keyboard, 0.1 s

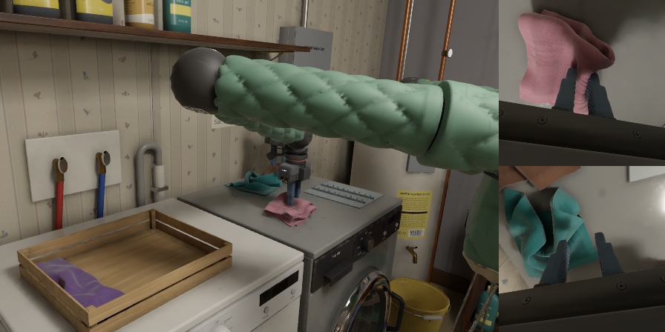R 122 347 1350, 0 100 0, 75 0 -66, 35. L 152 400 1105, 0 100 0, 67 0 75, 16. Base. Camera 449, 1 26 97, 100 -4 0

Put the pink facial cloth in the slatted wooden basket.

L> a5 r11 s3 x3
